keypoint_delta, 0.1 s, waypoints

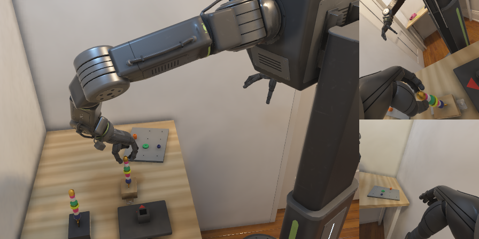R 272 676 1149, -49 86 -14, -76 -34 55, 81, tips 13 -10 103, 18 89 104, 3 90 105, -11 90 102, -24 88 86. L -172 743 870, -1 100 0, -87 -1 -50, 20, tips 12 -23 104, 19 -56 105, 5 -56 105, -8 -34 50, -18 -34 46. Base. Camera 882, 0 57 82, 100 1 0

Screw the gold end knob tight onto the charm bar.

R500501502500498497500499498t500500500 L499500498531500477474499526t500500500i500500500m500500500r500500503l500501502 B500500500
